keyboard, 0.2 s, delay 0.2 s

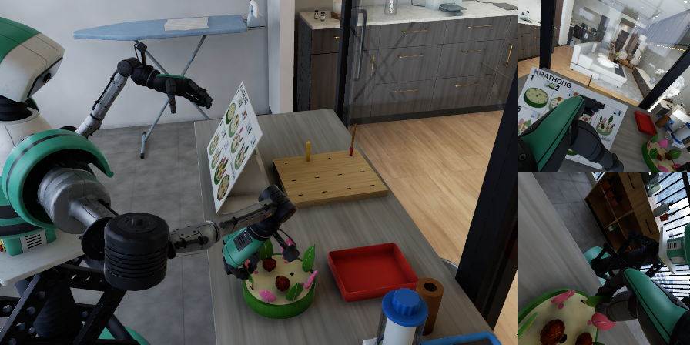R -48 766 767, 10 93 35, -92 22 -33, 2, tips 15 38 125, 25 54 126, 6 56 126, -10 42 58, -22 41 52. L -210 543 1217, 49 51 -71, -82 -2 -58, 96, tips 15 12 123, 21 -106 124, 4 -106 125, -13 -107 122, -28 -104 102. Base. Camera 867, -1 54 84, 100 3 0

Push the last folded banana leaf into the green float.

R> f4 x2
